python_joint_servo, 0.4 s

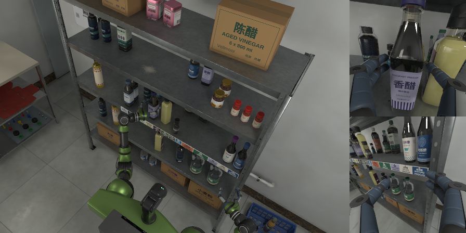R joints 36 23 138 105 -99 75, 504 -240 977, 85 52 -9, 52 -86 0, 75, tips 0 -47 146, 12 45 147, -12 45 146. L joints 38 51 99 81 -85 60, 715 467 1084, 100 -2 0, -2 -100 0, 81, tips 0 50 145, 12 -48 146, -12 -48 147. Torso joints 272. Base. Camera -372 -288 2442, 59 32 -74, 54 -84 8
right.servo_j([0.631, 0.410, 2.401, 1.840, -1.731, 1.307])
right.gripper.move(0.075)
right.move_thumb(0.000, -0.047, 0.146)
right.move_index(0.012, 0.045, 0.147)
right.move_middle(-0.012, 0.045, 0.146)
left.servo_j([0.665, 0.895, 1.719, 1.412, -1.479, 1.052])
left.gripper.move(0.081)
left.move_thumb(0.000, 0.050, 0.145)
left.move_index(0.012, -0.048, 0.146)
left.move_middle(-0.012, -0.048, 0.147)
torso.move(0.272)
base.move(0.000, 0.000, 0.000)

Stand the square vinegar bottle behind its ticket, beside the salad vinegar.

right.move_index(0.012, 0.046, 0.147)
right.move_middle(-0.012, 0.046, 0.146)
left.servo_j([0.665, 0.895, 1.719, 1.411, -1.478, 1.052])
left.gripper.move(0.070)
left.move_thumb(0.000, 0.045, 0.145)
left.move_index(0.012, -0.043, 0.146)
left.move_middle(-0.012, -0.043, 0.147)
